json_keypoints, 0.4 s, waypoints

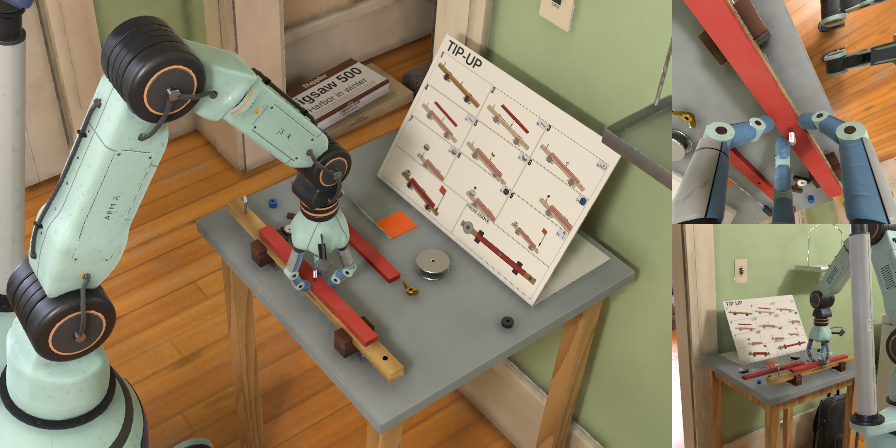R 367 89 62, 0 0 -100, -71 70 0, 27, tips 0 -21 146, 23 14 146, -15 7 145. Base. Camera 1 -1025 1274, 24 69 -68, 94 -33 0
{"arm": {"points": [367.4, 88.4, 182.0, 383.9, 72.1, 62.0, 350.1, 105.2, 62.1], "thumb": [0.0, -21.1, 145.6], "index": [23.4, 13.6, 145.8], "middle": [-15.3, 7.0, 145.2]}, "base": [0.0, 0.0, 0.000]}

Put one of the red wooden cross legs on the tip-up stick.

{"arm": {"points": [367.3, 88.4, 180.0, 391.2, 64.9, 59.9, 342.8, 112.4, 60.2], "thumb": [0.0, -31.4, 146.6], "index": [27.5, 15.7, 146.9], "middle": [-29.0, 16.2, 146.5]}, "base": [0.1, 0.1, 0.000]}
